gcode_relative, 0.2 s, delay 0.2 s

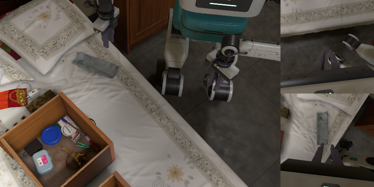R 168 -454 171, 0 -1 -100, -91 41 -1, 30. L 336 24 161, 0 0 -100, -70 -71 0, 20. Camera 1082 -224 1256, -52 -4 -85, -12 99 2

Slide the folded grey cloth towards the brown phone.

T1 G91 G1 X0.6 Y1.6 Z0.8
